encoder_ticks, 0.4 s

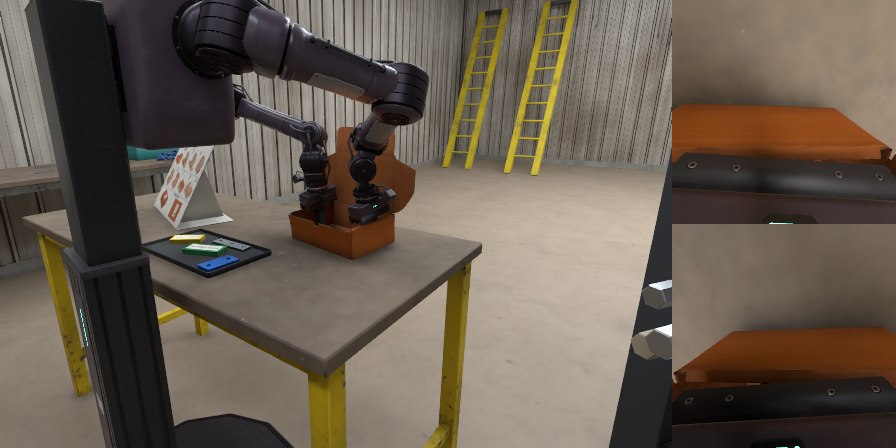R joints 71 28 -98 83 -66 -25 51, 510 -125 823, 17 -5 -98, -98 -2 -17, 0. L joints 72 23 -100 81 -67 -24 56, 509 94 823, 17 6 -98, 98 -1 17, 0. Torso joints 793. Base. Camera -265 -841 1181, 64 72 -28, 74 -67 -2
2852,2369,928,2996,1293,1765,2634,0,2864,2307,910,2967,1282,1771,2685,0,793,0,0,2048

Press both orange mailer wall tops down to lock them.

2837,2387,905,3022,1348,1697,2626,0,2849,2321,885,2994,1334,1700,2684,0,792,0,0,2048
